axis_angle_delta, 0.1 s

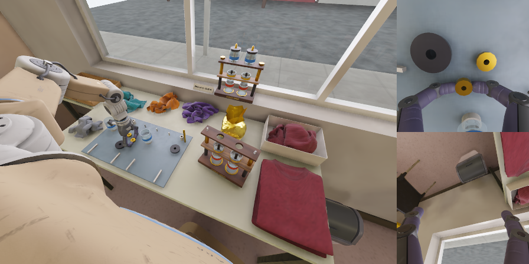R 460 -430 371, 40 -10 -91, 26 97 0, 126, tips 0 -74 146, 0 74 147. L 287 610 5, 0 0 -100, 90 44 0, 20, tips 0 20 129, 0 -17 129. Base. Head 36 48. Camera 90 47 627, 54 39 -74, 59 -81 0

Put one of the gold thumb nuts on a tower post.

right position: 0.0 0.0 0.0; thumb: 0.0 0.0 0.0; index: 0.0 0.0 0.0
left position: 0.1 -0.1 0.5; rotation: -0.56 -0.51 -0.66 0.2; gripper: 0.4; thumb: 0.0 -0.6 -0.3; index: 0.0 1.0 -0.5
base: 0.0 0.0 0.0
head: -0.1 0.0
